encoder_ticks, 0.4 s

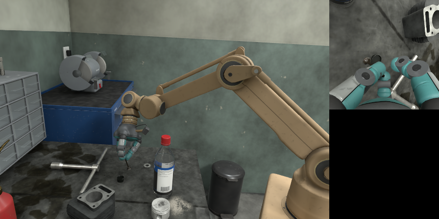R joints 0 53 120 32 103 -43, 663 112 103, -23 52 -83, 72 66 22, 11, tips 0 -9 118, 21 12 120, -14 8 121. Torso joints 88. Camera 179 714 550, 45 -84 -32, -87 -49 5
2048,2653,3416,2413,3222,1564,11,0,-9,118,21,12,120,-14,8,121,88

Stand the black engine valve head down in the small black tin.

2013,2753,3351,2412,3281,1524,0,0,-5,116,21,12,120,-11,6,118,88
